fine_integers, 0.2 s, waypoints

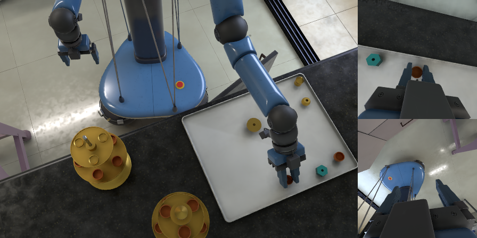R 240 -220 -1, 0 0 -100, 0 -100 0, 94. L 727 424 31, 61 20 -77, 31 -95 0, 29. Base. Camera 910 74 1062, -37 3 -93, 8 100 0
24009,-21985,-67,31414,0,-5,9400,72741,42422,3127,-28211,-4559,-10245,2894,0,0,0

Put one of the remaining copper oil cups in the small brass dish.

24004,-21989,-68,31414,0,-3,9400,72748,42327,3991,-28211,-4558,-10243,2317,4,8,1
